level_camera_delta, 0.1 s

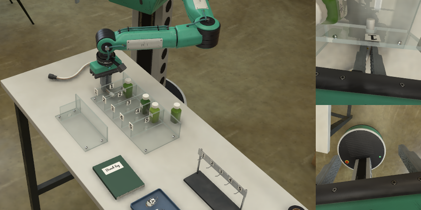R -322 986 1853, 0 100 0, -88 0 47, 110. L -122 1159 1470, -1 100 0, -84 -1 -54, 9. Base. Camera 1183, 4 64 77, 100 -7 0

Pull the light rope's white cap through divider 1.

R500500500500500500500 L512500485500494500491
